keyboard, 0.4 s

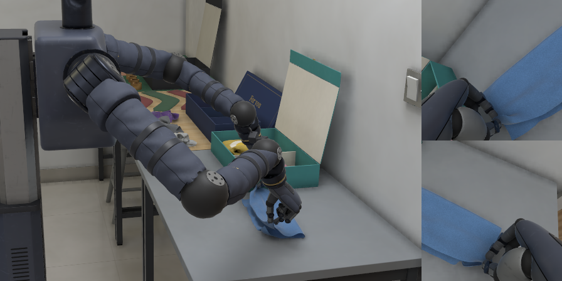R 179 702 1518, -31 92 22, 95 28 17, 0, tips 16 40 123, 17 55 124, 7 44 65, -10 42 58, -22 41 53. L 148 703 1762, -28 96 4, -95 -27 -16, 0, tips 16 -40 123, 16 -55 124, 7 -45 65, -10 -42 58, -21 -41 53. Base. Camera 1556, 1 31 95, 100 -2 0

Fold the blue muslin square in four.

R> a1 r5 s1 j1 L> a1 r5 s1 k1 j1
